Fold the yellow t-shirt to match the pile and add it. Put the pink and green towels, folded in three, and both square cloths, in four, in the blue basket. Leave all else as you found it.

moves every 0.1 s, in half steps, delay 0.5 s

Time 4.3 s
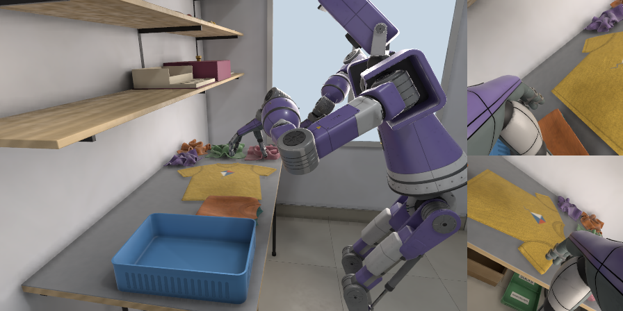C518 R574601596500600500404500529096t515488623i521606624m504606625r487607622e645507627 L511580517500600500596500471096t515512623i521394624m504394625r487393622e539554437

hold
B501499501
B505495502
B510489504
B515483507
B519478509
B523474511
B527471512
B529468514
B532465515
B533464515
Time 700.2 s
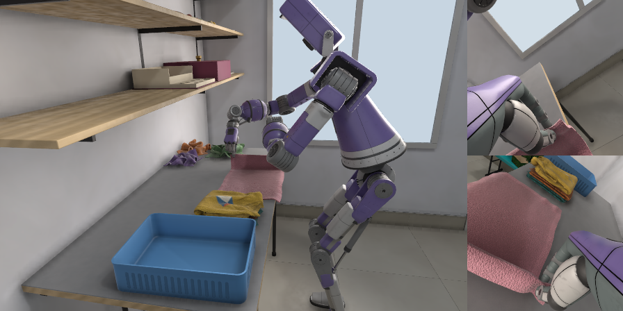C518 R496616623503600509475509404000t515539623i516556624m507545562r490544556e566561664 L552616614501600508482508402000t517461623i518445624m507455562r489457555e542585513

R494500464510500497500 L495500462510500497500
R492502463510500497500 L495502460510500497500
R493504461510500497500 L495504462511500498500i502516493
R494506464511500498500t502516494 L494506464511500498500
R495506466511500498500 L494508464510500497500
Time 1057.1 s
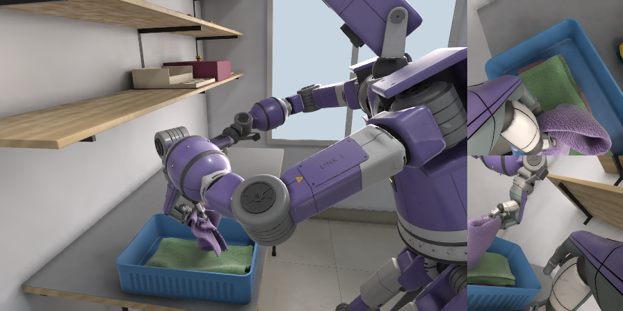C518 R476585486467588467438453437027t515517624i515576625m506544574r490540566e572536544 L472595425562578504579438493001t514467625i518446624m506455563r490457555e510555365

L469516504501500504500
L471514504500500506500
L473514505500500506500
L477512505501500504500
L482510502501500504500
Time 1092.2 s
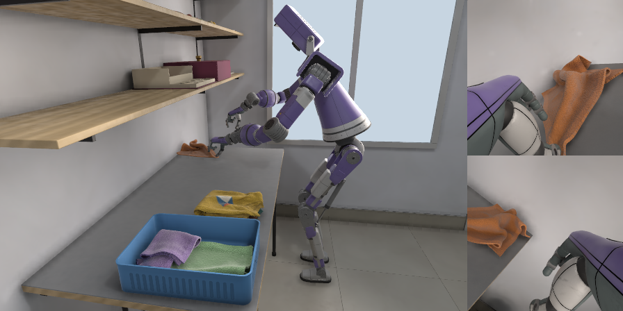C518 R493606737482598502402482512024t515520624i515574625m506544574r490540566e592564769 L465629672457588518582547467024t516480624i515426625m506456575r490460566e546579594

L507508475
L505508480t496508501
L502506488
L500502494496500494500
L499496496492502487500t496510500e472472490
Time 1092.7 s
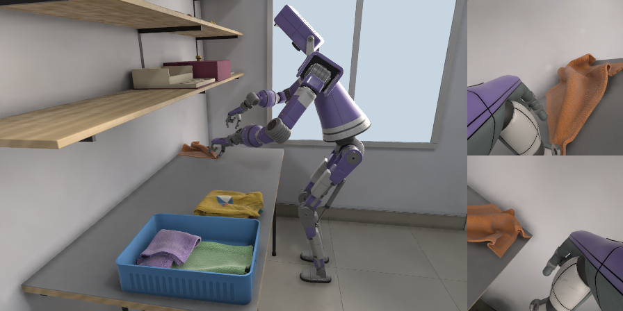C518 R493606737482598502402482512024t515520624i515574625m506544574r490540566e592564769 L467629666457588518582547467024t516480624i515426625m506456575r490460566e548579588

L499488497492506482500
L500484500492506480500
L501480503490506480500t499502500
L501482503490504480500t502495500
L499488502495504485500t503493500
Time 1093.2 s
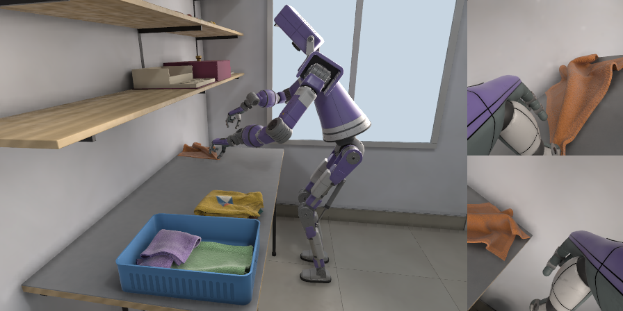C518 R493606737483598502402482512024t515520624i515574625m506544574r490540566e592564769 L468629663461591516584542466027t514483625i515426625m506456575r490460566e546576586

Lt503493500
hold
hold
R483508489499498497500 L501500503499494497500
R463518478499496496500t500499500 L501500504498490495500
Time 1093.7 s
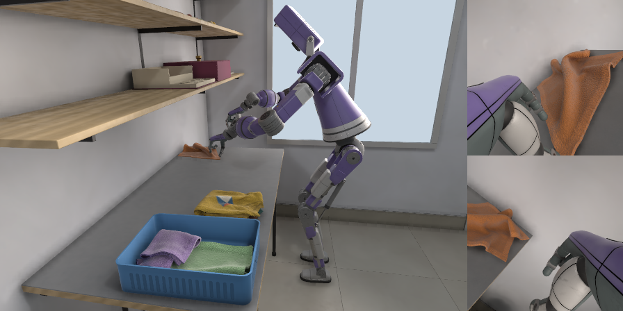C518 R493606737482598502402482512024t515520624i515574625m506544574r490540566e592564769 L468625663477597510588525460029t513485625i515426625m506456575r490460566e538567585

R447526470500496494500 L500502506498488493500
R442528466500496494500i500501500 L501502504498488493500
R439528463499496496500 L502502505498488493500
R437530463499496496500e437502450 L501502504498488495500t500501500i500499500
R441532464499494496500 L501502503498488495500
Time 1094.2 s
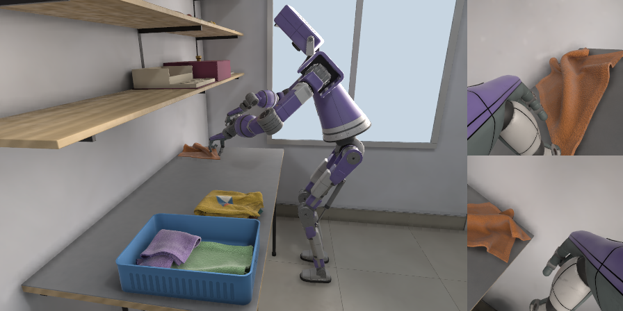C518 R490608735484599502402484510024t515520624i515574625m506544574r490540566e588565767 L469625664479597509590523462025t515481625i515426625m506456575r490460566e538567586

R442530466499494496500t500499500 L502502505498488493500
R451532472500496494500 L502502505498488493500
R457528476499496496500 L501500504498488493500
R466528482 L501502504496488492500
R473530486500500500500 L501502504496488492500
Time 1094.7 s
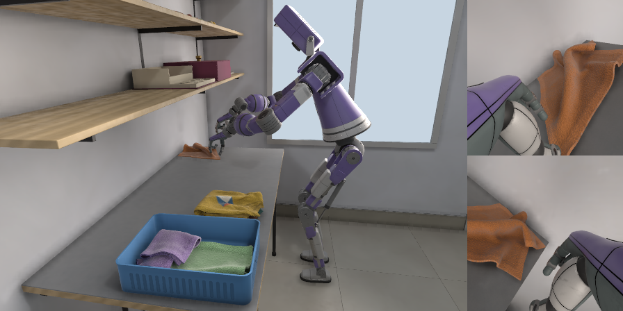C518 R474615725490599501401490506025t515519624i515575625m506544574r490540566e572567754 L469626665484599505595517472026t515481625i515425625m506456575r490460566e537568590

R481526489 L502502505498488493500
R484522490 L503502503498488495500
R491514495 L501500503499492497500
hold
hold
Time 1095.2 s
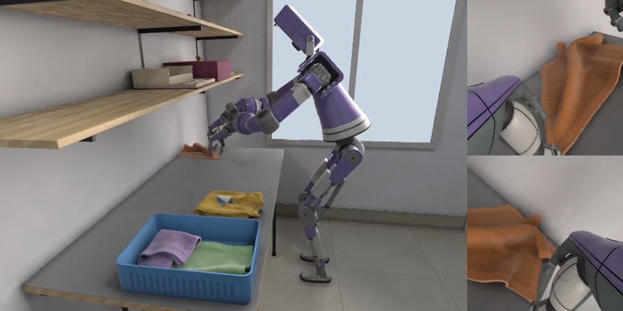C518 R463624719493600500400494503026t515518624i515575625m506544574r490540566e561566741 L470626666490600502598510483026t515482625i515425625m506456575r490460566e535568595

hold
R500506500 L503508499
R500512500i500501500 L505514498e499500497
R500516500i499500500 L507518498501502498500
R500516500 L504516499
R500516500i500499500 L503518499
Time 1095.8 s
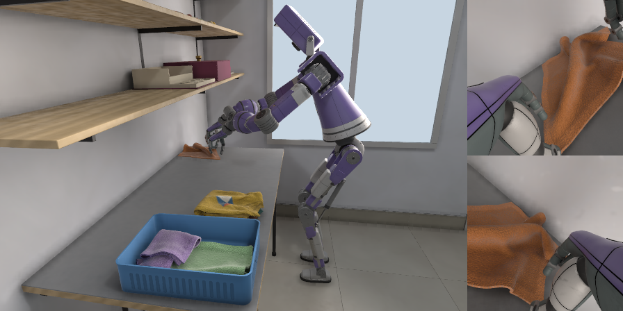C518 R461627718493600500400493503026t515518624i515575625m506544574r490540566e560566738 L470626666493600501599507489026t515482625i515425625m506456575r490460566e535569598

R500516500 L503518499
R500516500 L500514500
R501512498 L500510500
R500508500 L500506500t500499499
Rt500503500i500498500 Lt501497500i500502500
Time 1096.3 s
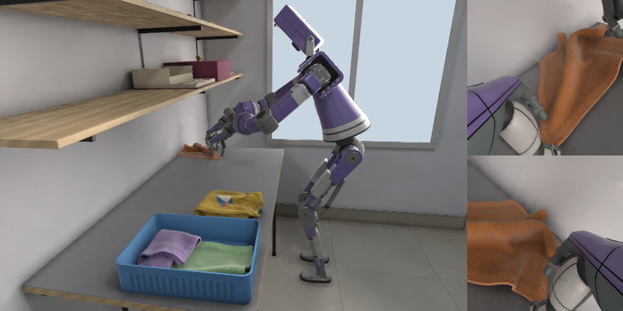C518 R461630718493600500400493503026t515518624i515575625m506544574r490540566e559567736 L471630666494600501599507488026t515482625i515425625m506456575r490460566e536570597

R497506501i500497500r500500499 L497506501t501493499i500505499m500500499r500500499
R496506501t501510499i501491499m500500498r500500497 L496506501t501486498i501512498m500500497r500500497
R494506500t502518497i502485497m500500497 L494506500t502479496i502517496
R493506502t502520496i502485496m500500497r500500497 L492506499t502476494i502519495m500500497r500500497
R493504502t502521495i502484496m500500497r500500497 L493502502t502482494i502516495m500500497r500500497
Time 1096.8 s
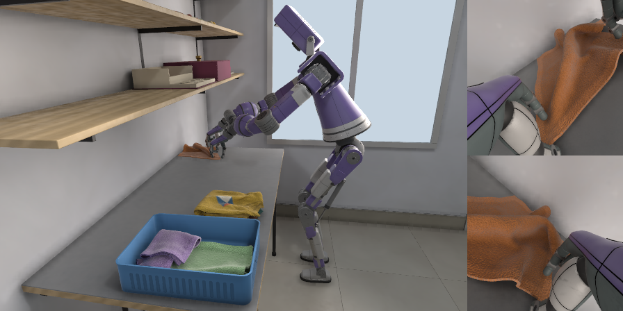C518 R461632718493600500400493503026t515518624i515575625m506544574r490540566e559568735 L471632666494600501599507488026t515482624i515425625m506456575r490460566e536570598

R496500501t501515495i501487496m500500497r500500497 L497500503t501488496i501511497m500500497
R496500499t501511497i501489497m500500497r500500497 L497500501t501489497i501510497m500500497r500500497
R496500501t501511496i501488496m500500497r500501497 L496500501i501510497m500500497r500499497
R496500501t502512496i502488496m500500497 L494500500t502488496i502512496m500500497
R496502501t501513496i502487496m500500497r500501497 L494502500t502487496m500500497r500499498
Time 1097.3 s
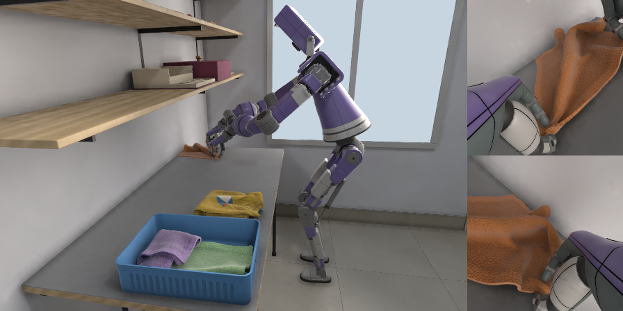C518 R460633718494600500400494503002t516535622i517559622m506544571r490540563e558567733 L470633666494600501599506488000t516462621i517443622m506456571r490460563e536570599

R494502500t501514496i502487495m500500497 L496502501t502486495i502514495m500500497r500499498
R494502500t501515495i502486494m500501498r500501498 L496502501t502485495i502514495m500500497
R496504501t502516495i503485494 L494502500t502484494i503515494m500499498r500499499
R494504500t502516494m500501499r500501499 L494502500t502483494i503515494r500499499
Ri503484494 L494502500
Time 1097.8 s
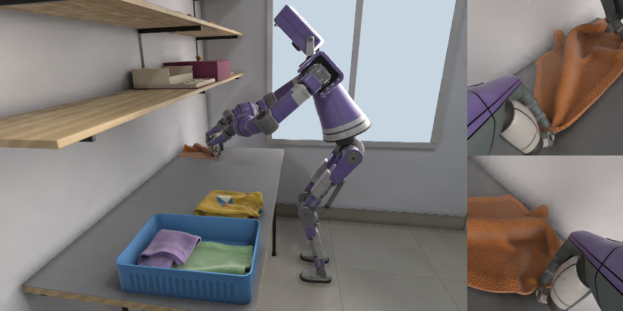C518 R459633718493600500400493503000t516538621i517556623m506544566r490541558e557567732 L469633666494600501599507488000t516461622i517444623m507456566r490459558e536570599

R496504499i502483493
Rt501516494 L496502501t501483493i501516493
hold
Ri500483492
Rt501517493
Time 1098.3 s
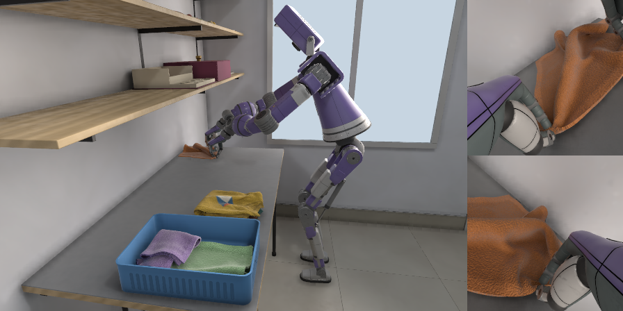C518 R458632718493600500400493503000t516540622i518556624m507545563r490543556e556566731 L468633666494600501599507488000t516461622i518444623m507455563r490457556e535570600

hold
hold
R499504502
hold
hold
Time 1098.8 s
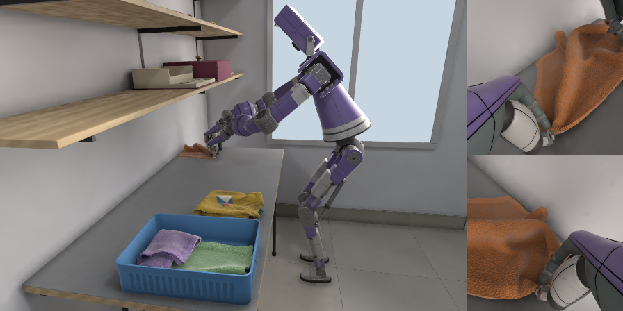C518 R457632718493600500400493503000t515540622i516555624m507545563r490543556e555566731 L468633666494600501599507488000t515461623i516444624m507455563r490457556e535570600

R499500502 L500500500
R500496500 L501494498
R500492500 L501490498
R501488498 L501488498
R503486499i503483493 L503486499
R503486497 L503484497
R508486494499500502500 L504484495501502503500
R514484490501500504500t503518493i503482492 L505484491501504504500
R522482487501500504500 L508482484501506504500t502483493i503517493
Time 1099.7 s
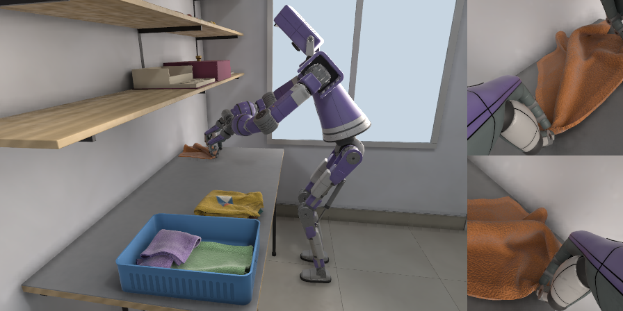C518 R457631718493600500400493503000t515540622i516555624m507545563r490543556e556566732 L468631666494600501599506488000t515461623i516444624m507455563r490457556e535569599

R528480482501500504500e525510530 L511480481501506504500
R533482480501500504500 L512482479501506504500
R533482480501500504500t501494504i492506503m500499512r500498510 L512484479501506504500t502482493
R527486484499500504500t502491506 L509486482501506504500
R519486488501498504500t503493505i494506504 L507488486501504504500
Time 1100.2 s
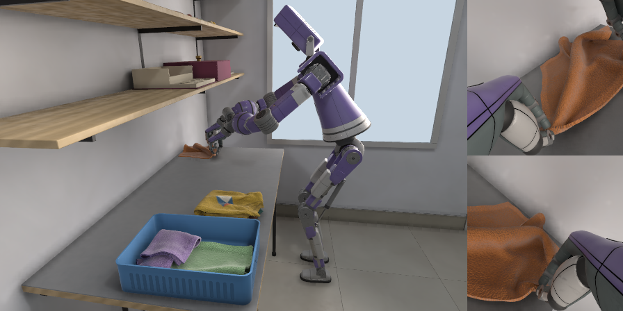C518 R460627716491600500400491503000t515543621i521551623m507545563r490543556e560568737 L469627664491600501599509486000t515461623i516444624m507455563r490457556e535568594

R512494491t506496503i498501502r500500503 L505492491e501490485
R505498498500500500500t507499501i499500500m500500499r500499500 Lt502482493i503518493
Rt507500500i501499499m500500497r500500498
Rt506496501i500503501
Rm500500499r500500499 Lt502481492i503519492
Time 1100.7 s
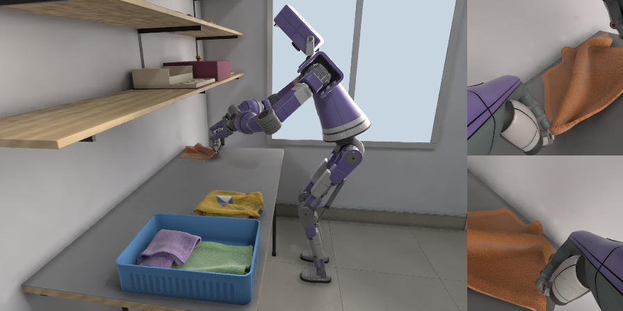C518 R467622711487599501401487503000t509547622i518550624m507543573r490541564e566571743 L471622659487599502597513480000t515461623i516444624m507455563r490457556e538567586

Ri500505502m500500501r500500501 Lt502480492
Rt506499501i501501501
Ri501500500m499500500r500501500 Li493512494
Rt505500500m500500499r500500499
Rm500500497r500500498
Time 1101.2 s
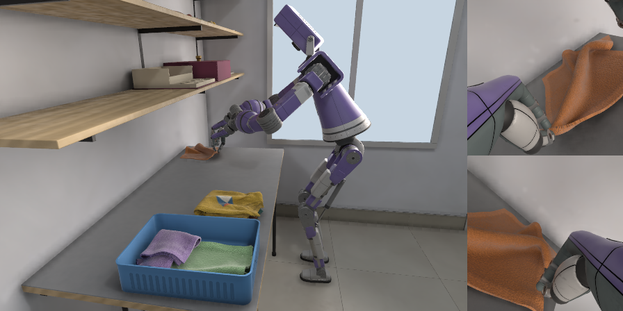C518 R468621711486599501401486503000t508545622i518548625m507544572r490541564e567571743 L472622659486599503597514480000t515461623i516444624m507455563r490457556e537566586

Rr500500497 Li498513494
Ri501501500m500500497 Lt509489496i499514493
Rt504499500
Ri501501501r500500499 Lt510488496
hold
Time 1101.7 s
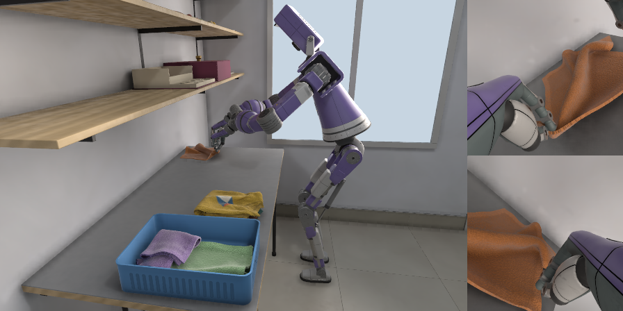C518 R468621711486599501401486503000t509546622i519548625m506544572r490541564e567571743 L472622659486599503597514480000t508452620i521451623m507455563r490457556e537566586

hold
Li500513493
Rt503499501
R500502500t503498501i501502501 Lt510488495
R499504502501498498500t502494501i500506502m500500502r500500502
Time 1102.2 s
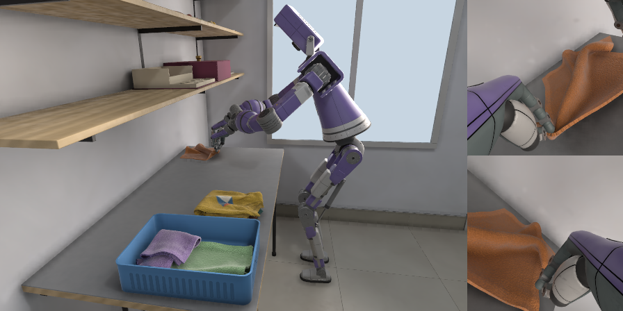C518 R468621711486599501401486503000t509546621i520548625m506544569r490541561e567571743 L472622659486599503597514480000t508452620i520452623m507455563r490457556e537566586

R497506501501496498500t502488502i499511503m500500505r500499504
R495508502499494497500t502485502i498515502m500500505r500499505
R497508503499494497500t502492501i499508500m500500504
R497506503499496497500t502493501i499509500
R497508503501496498500t501499500i499503498
